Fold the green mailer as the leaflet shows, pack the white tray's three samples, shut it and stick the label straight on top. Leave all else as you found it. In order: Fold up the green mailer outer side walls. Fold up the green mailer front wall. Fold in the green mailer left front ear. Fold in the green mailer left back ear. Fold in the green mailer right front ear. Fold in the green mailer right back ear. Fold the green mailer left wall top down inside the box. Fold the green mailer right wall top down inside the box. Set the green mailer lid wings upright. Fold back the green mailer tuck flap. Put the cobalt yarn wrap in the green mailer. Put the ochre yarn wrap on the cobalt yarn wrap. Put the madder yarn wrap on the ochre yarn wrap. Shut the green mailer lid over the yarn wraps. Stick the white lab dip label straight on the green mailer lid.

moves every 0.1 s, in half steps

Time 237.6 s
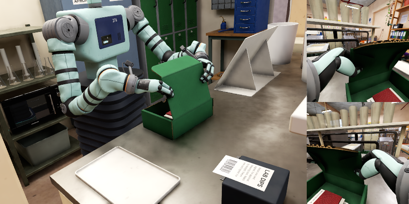C523 R507571441570560540565472429000t508536601i514548604m503549604e411590475 L538572470456559433434529569002t512465601i518451604m503450604e517575580

R481514522475500476500e441510528 L479512520475500476500
R483516521473500476500t507519490i503484492e440506524 L480514518475502476500
R483518521473500476500e445504525 L480516516475502476500t503480490m501507497
R483520521475498476500e449500526 L480518516473502476500
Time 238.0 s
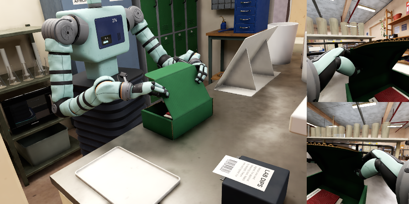C523 R503574445580553528557446438000t508536601i514548603m503549604e398592481 L535575474465552422442553561002t512465601i518451604m504450604e511582587

R486522519475498476500e453498518 L480520516473502476500
R486522519475500476500e455496510 L482524515475500476500
R486522515477500476500e458492497 L485524511478500479500
R494516509487500487500e473492492 L490514506487500487500e457522491
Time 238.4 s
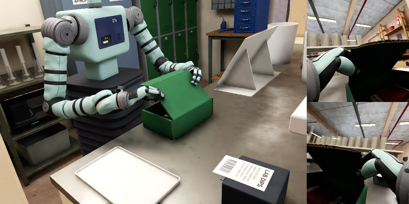C523 R500578448588543520546427449000t508536601i514548603m503549604e388591483 L532579477473542413452572550002t512464601i518451604m504450604e505585592

R500506502 Le481508494
R502502500498500500500
L500502498500500500500
hold
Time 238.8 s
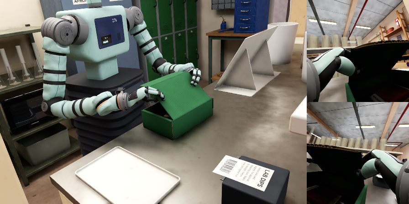C523 R500578448589542519546426450000t508536601i514548603m503549604e387590483 L532579477473541413453573549002t512464601i518451604m504450604e503586592

hold
L500500500500500498500
Rt506518491i502483492 L500498500498500498500t502484493i499512495m499506498
L502498500t501489495i499509496m499504498
Ri501485493 L502498502t501492497i500506498m500502499
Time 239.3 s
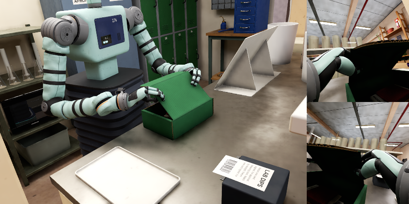C523 R500579448589542519546427450000t510536601i521547604m503549604e387590483 L532579477474541413453574548002t511465602i517451604m504450604e502587591

Ri496490496 L501496504498502498500t501497499i501502499m501501499
Lt501500500i501500500m501500500
L501496504498500498500t500501500i500499500m500499500
Rt503520490i498483493m501491496 L501496506t500500499
